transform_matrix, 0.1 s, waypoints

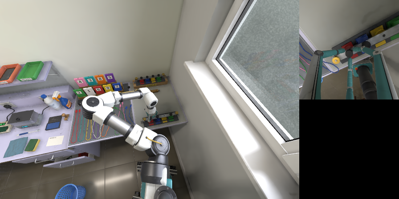R 118 -503 65, 0 0 -100, -77 64 0, 32, tips 0 -22 199, 22 8 199, -17 14 199. Base. Head -84 56. Camera 82 -79 997, 6 -55 -83, -99 -11 0
matrix: -0.644 -0.765 0.002 0.118 -0.765 0.644 -0.003 -0.503 0.001 -0.004 -1.000 0.065; gripper: 0.032; thumb: 0.000 -0.022 0.199; index: 0.022 0.008 0.199; middle: -0.017 0.014 0.199
base: 0.000 0.000 0.000
head: -1.463 0.978

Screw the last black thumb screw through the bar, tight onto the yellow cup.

matrix: -0.643 -0.766 0.002 0.118 -0.766 0.643 -0.003 -0.503 0.001 -0.004 -1.000 0.065; gripper: 0.034; thumb: 0.000 -0.023 0.199; index: 0.021 0.011 0.199; middle: -0.020 0.012 0.199
head: -1.447 0.977
